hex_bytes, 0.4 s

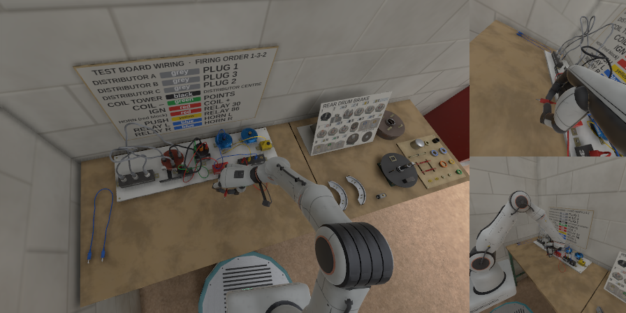R 62 923 271, -15 99 -6, -98 -14 14, 0, tips 24 51 154, 26 79 157, 9 64 89, -14 61 79, -31 59 72. Base. Camera 989, 10 89 44, 99 -11 0

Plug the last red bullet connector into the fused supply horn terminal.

6A886567074051E517FF380D8447DD8107C47DE800800800800800800800800800800800800
